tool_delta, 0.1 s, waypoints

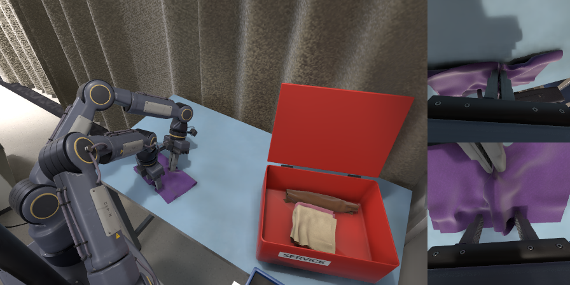R -229 853 622, 0 100 0, 69 0 -72, 54. L -165 845 681, -20 82 -54, 70 -27 -66, 3. Base. Camera 868, 0 72 70, 100 0 0

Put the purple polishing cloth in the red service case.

R500500503501500500497 L501500501501500499499 B500500500
